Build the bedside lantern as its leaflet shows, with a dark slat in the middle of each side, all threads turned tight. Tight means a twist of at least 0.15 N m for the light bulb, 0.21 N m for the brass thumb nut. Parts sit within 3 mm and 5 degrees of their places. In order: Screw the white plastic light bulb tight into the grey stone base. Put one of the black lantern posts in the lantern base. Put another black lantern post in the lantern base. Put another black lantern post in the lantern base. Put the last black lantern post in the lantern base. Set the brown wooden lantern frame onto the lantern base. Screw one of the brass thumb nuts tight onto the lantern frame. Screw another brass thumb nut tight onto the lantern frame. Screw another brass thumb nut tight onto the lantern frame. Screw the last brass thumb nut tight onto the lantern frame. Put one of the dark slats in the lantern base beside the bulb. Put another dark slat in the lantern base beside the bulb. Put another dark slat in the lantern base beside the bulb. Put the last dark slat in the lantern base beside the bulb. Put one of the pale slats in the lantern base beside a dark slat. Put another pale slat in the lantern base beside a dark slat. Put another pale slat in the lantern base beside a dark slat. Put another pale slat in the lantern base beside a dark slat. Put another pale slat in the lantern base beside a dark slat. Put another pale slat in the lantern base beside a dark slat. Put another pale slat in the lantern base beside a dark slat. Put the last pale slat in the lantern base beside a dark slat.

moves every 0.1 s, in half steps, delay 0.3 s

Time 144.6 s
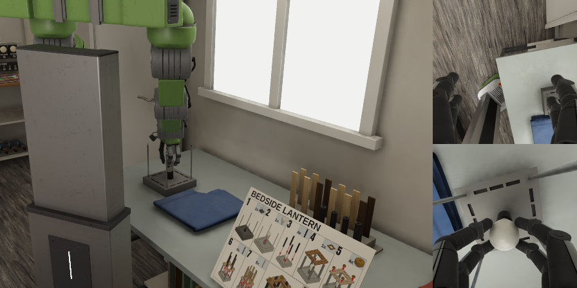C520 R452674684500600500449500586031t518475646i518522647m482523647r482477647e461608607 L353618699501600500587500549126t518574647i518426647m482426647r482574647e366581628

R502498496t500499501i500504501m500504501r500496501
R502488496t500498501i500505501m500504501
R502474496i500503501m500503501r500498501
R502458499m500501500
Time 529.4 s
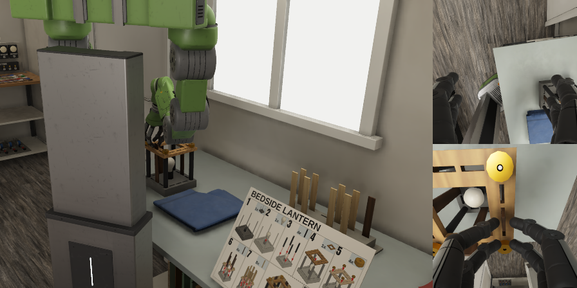C520 R436649676483597518423499436014t518485647i518515647m482514646r482486647e469607593 L362617691501600500585500553126t518574647i518426647m482426647r482574647e378582620

R512450492500504500500i500502500
R548458480500520500500r500499500
R590476467500536500500
R615490459500544500500
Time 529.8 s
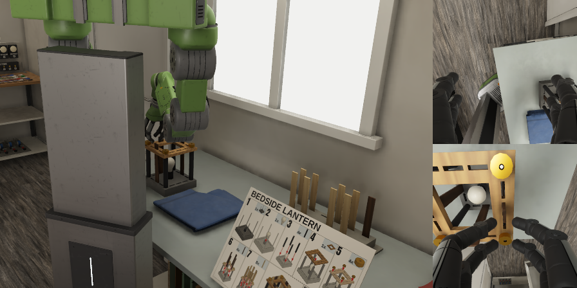C520 R437640676483597519423499437021t518482647i518518647m482519646r482482647e469605594 L362617691501600500585500553126t518574647i518426647m482426647r482574647e378582620

R625498456500548500500
R627504454497550500500
R625504459497550500500
R625504461499552498500
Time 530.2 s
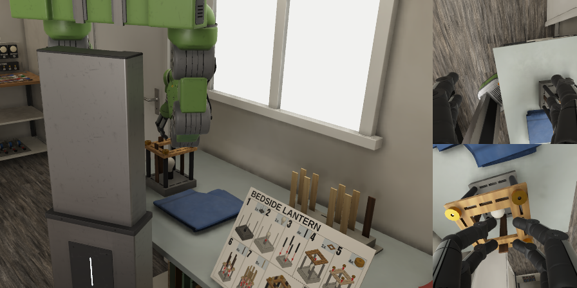C520 R460637668489596524407499463022t518481647i518519647m482519646r482481647e477609584 L362617691501600500585500553126t518574647i518426647m482426647r482574647e378582620

R628504464500556497500
R629504466499558498500
R629506466499560498500
R628504464499562498500
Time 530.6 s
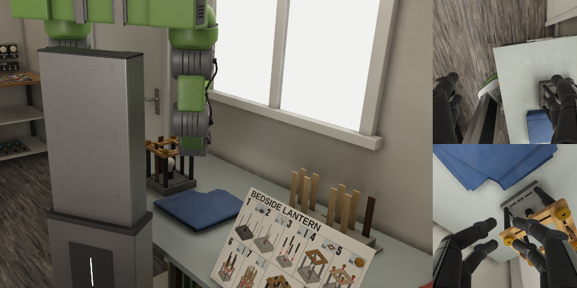C520 R487638660499597526400498501022t518481647i518519647m482519646r482481647e483612575 L362617691501600500585500553126t518574647i518426647m482426647r482574647e378582620

R628504462499564498500
R627504454500564497500
R622506446499564496500
R618504438497564497500
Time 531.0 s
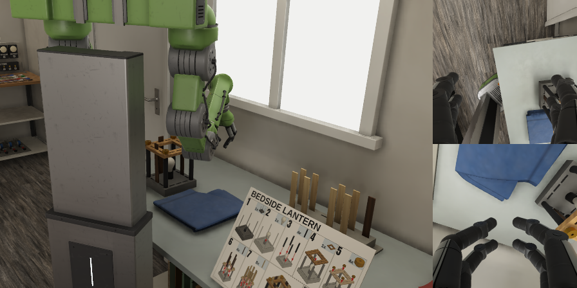C520 R511639654508597524408498539022t518481647i518519647m482519646r482481647e487613573 L362617691501600500585500553126t518574647i518426647m482426647r482574647e378582620

R614504434499562498500
R613504429499562498500
R612504428499560498500
R611504426499560498500
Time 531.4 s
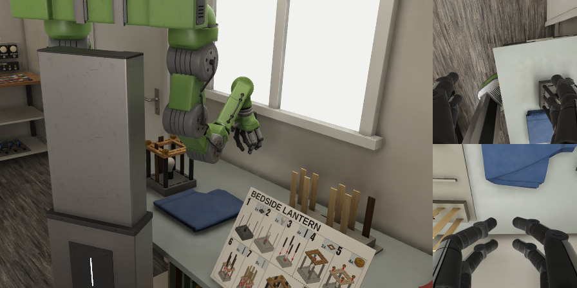C520 R537639642519597517436499577022t518481647i518519647m482519646r482481647e492614571 L362617691501600500585500553126t518574647i518426647m482426647r482574647e378582620

R611504426499558498500
R611504426499556498500
R611502423499556498500
R610502422499554498500
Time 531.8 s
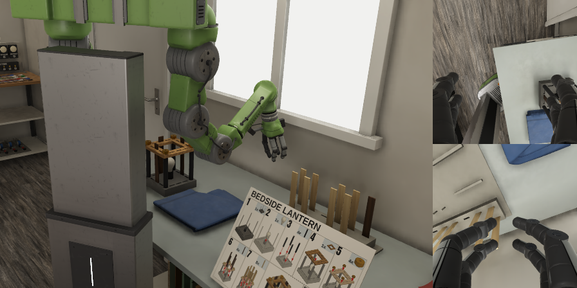C520 R561640627524597507476499597022t518481647i518519647m482519646r482481647e498613571 L362617690501600500585500553126t518574647i518426647m482426647r482574647e378582620

R608502423499550498500
R607502422500548497500
R605502420500546497500
R606502417499544498500
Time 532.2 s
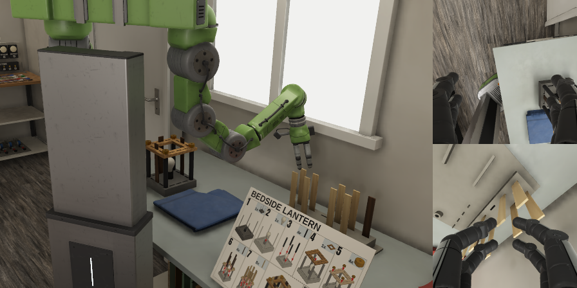C520 R585641610524597496516500599022t518481647i518519647m482519646r482481647e510611572 L362617691501600500585500553126t518574647i518426647m482426647r482574647e378582620

R606500417499542498500
R603500417499540498500
R601500418499538498500
R597500422500536497500
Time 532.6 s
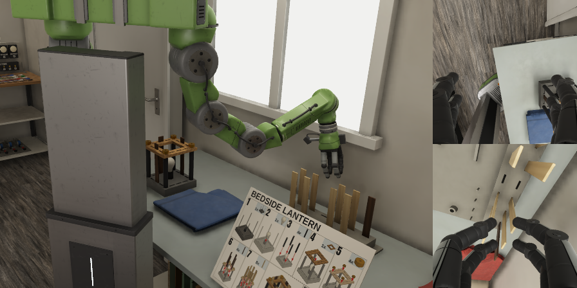C520 R608642593522597488548500588022t518481647i518519647m482519646r482481647e525606571 L363617690501600500585500553126t518574647i518426647m482426647r482574647e378582620

R586502429500534497500
R559510449500524497500
R532518473500512497500
R511516491
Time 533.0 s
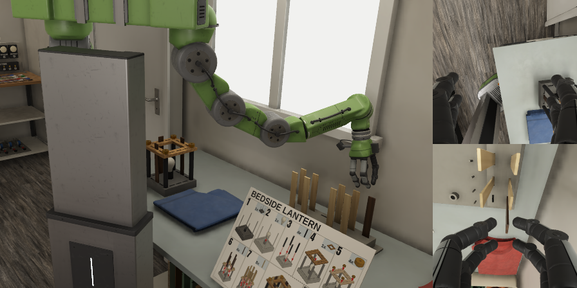C520 R629643576517597482570501571022t518481647i518519647m482519646r482481647e542596568 L363617690501600500585500553126t518574647i518426647m482426647r482574647e378582620

R500504497500502497500
hold
hold
hold
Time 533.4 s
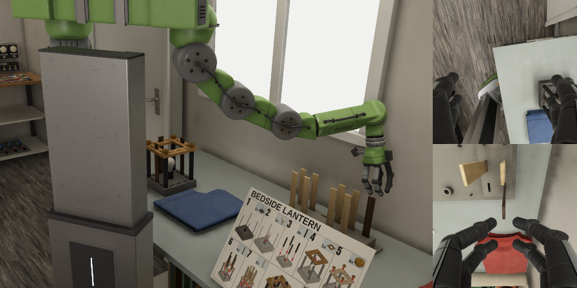C520 R636646571516597480577500564022t518481647i518519647m482519646r482481647e550589567 L363617690500600500585500553126t518574647i518426647m482426647r482574647e378582620

hold
R496498498
hold
R494496500
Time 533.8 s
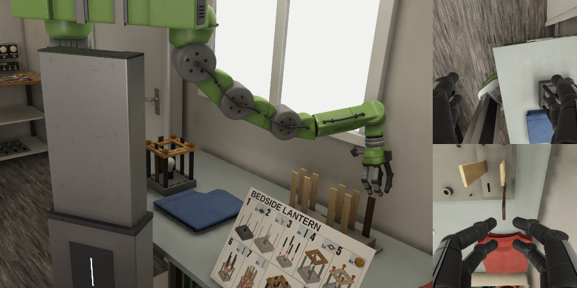C520 R636646571517597480577500564022t518481647i518519647m482519646r482481647e550589566 L363617690500600500585500553126t518574647i518426647m482426647r482574647e378582620

hold
hold
hold
R497514497
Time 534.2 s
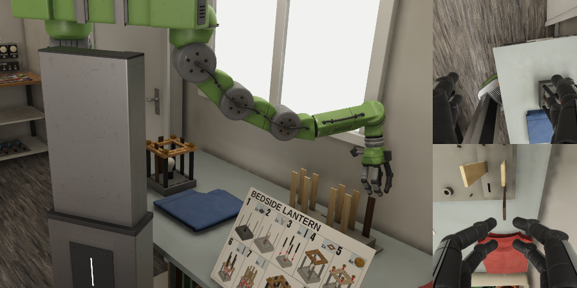C520 R635646571517597480577500564022t518481647i518519647m482519646r482481647e549589566 L363617690500600500585500553126t518574647i518426647m482426647r482574647e378582620

R497528497502500499500
R497530497
R497524497502500496500
R497514497
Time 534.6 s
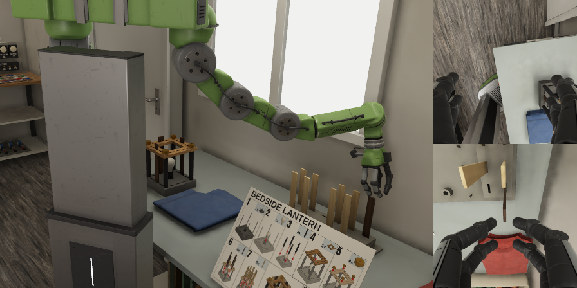C520 R635648571516597481577500564022t518481647i518519647m482519646r482481647e549589566 L363617690500600500585500553126t518574647i518426647m482426647r482574647e378582620

hold
hold
hold
hold
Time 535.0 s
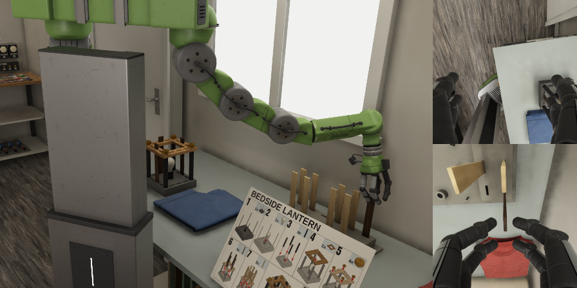C520 R635653570518597481577498564022t518481647i518519647m482519646r482481647e548592566 L363617690500600500585500553126t518574647i518426647m482426647r482574647e378582620

hold
R497496500
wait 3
Rt500505500i500495500m500496500r500505500
hold
Rt500505500i500495500m500496500r500505500
Rt500505500i500495500m500496500r500505500
Rt500505500i500495500m500496500r500505500
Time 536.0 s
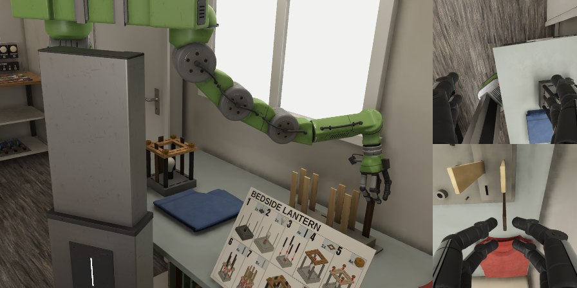C520 R635653571518597481577498564018t518484647i518517647m482517646r482483647e548592566 L363617690500600500585500553126t518574647i518426647m482426647r482574647e378582620

Rt500505500i500495500m500496500r500505500
Rt500505500i500495500m500496500r500505500
Rt500505500i500494500m500496500r500505500
Rt500500499i500499499m500496500r500505499
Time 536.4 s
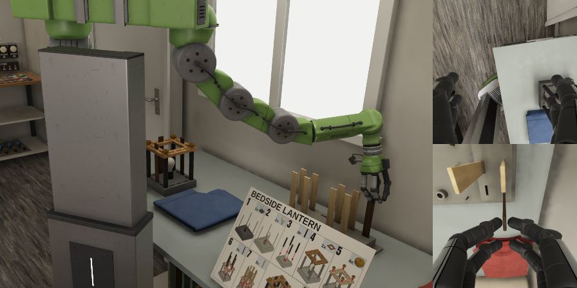C520 R635653571518597481577498564004t518491647i518511647m482512646r482490647e548592566 L363617690500600500585500553126t518574647i518426647m482426647r482574647e378582620

Rm500495500r500504500
Rt500500499m500495500
Rt500508497i500489496m500493496r500508496
Rt500518492i500476488m500479488r500522487
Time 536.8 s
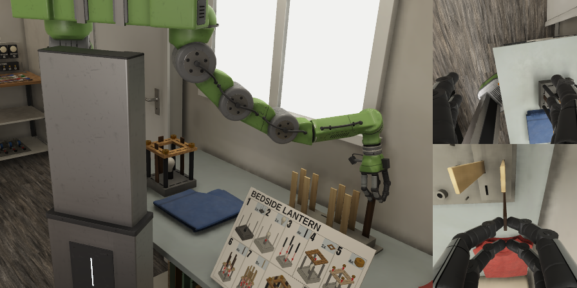C520 R635653571518597481577498564003t518491647i518510647m482509647r482494647e548592566 L363617690500600500585500553126t518574647i518426647m482426647r482574647e378582620

Rt500526486i500464478m500468478r500533476
Rt500527484i500463475m500466476r500535475
R497494500t500525484m500467477
R497480500r500533476
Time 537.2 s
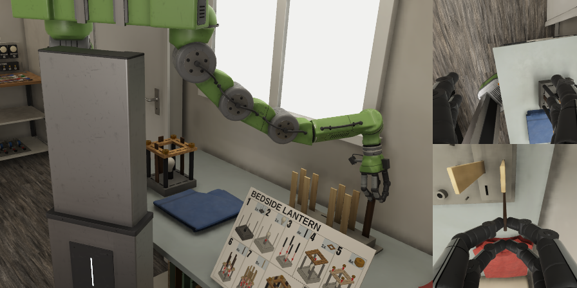C520 R635653571518597481577498564000t518493646i518509646m482506646r482496646e548592566 L363617690500600500585500553126t518574647i518426647m482426647r482574647e378582620

R497458497
R497430497t500525485
R496402498
R497382500
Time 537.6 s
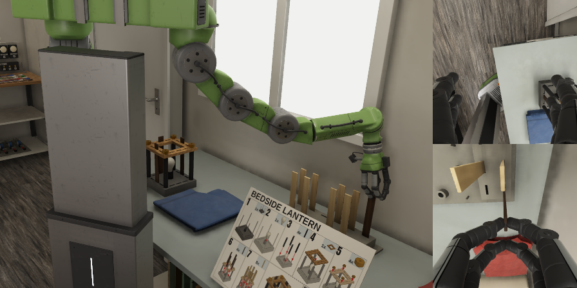C520 R635650571519597481576498564000t518494646i518509646m482506645r482496645e548591566 L363617690500600500585500553126t518574647i518426647m482426647r482574647e378582620

R497374500
R497370500
R497368500
R479384515498496501500
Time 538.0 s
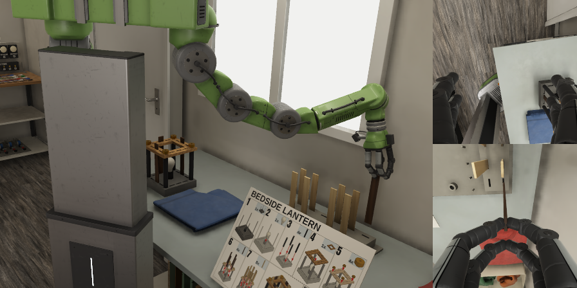C520 R635629571519596482576497564000t518494646i518509646m482506645r482496645e549587566 L363617690500600500585500553126t518574647i518426647m482426647r482574647e378582620

R447416543500488503500
R421452565500482503500
R407478579498478501500
R401494585498478501500
